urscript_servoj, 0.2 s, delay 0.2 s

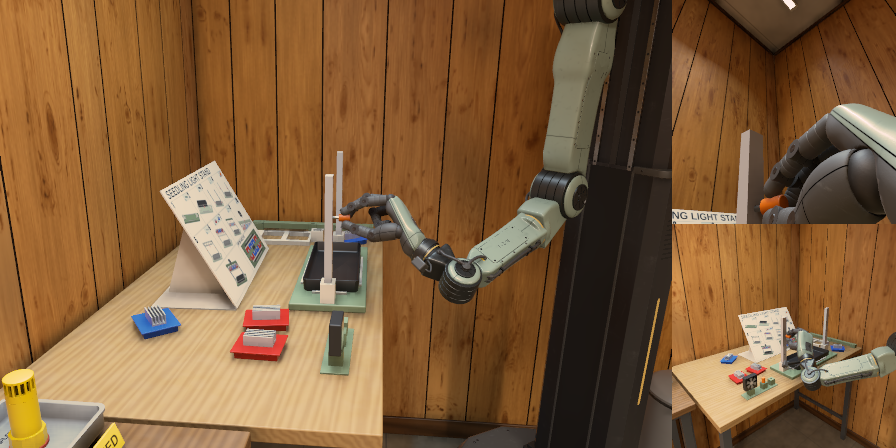R joints -12 -2 76 -118 -86 143, 546 -134 210, 69 -72 -12, -28 -41 87, 7, tips 20 41 149, 31 67 150, 8 67 150, -13 52 68. Torso joints 769. Base. Camera 1021 808 489, -41 -87 -27, -91 42 1
servoj([-0.2094, -0.0399, 1.3199, -2.0559, -1.5007, 2.4964])
rq_move(240)
set_thumb([0.020, 0.041, 0.149])
set_index([0.031, 0.067, 0.150])
set_middle([0.008, 0.067, 0.150])
set_ring([-0.013, 0.052, 0.068])
set_torso([0.769])
set_base([0.000, 0.000, 0.0000])

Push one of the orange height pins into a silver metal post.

servoj([-0.1969, -0.0223, 1.3098, -2.0475, -1.4881, 2.4849])
rq_move(255)
set_thumb([0.022, 0.051, 0.147])
set_index([0.029, 0.058, 0.147])
set_middle([0.008, 0.065, 0.149])
set_base([0.000, 0.000, -0.0001])
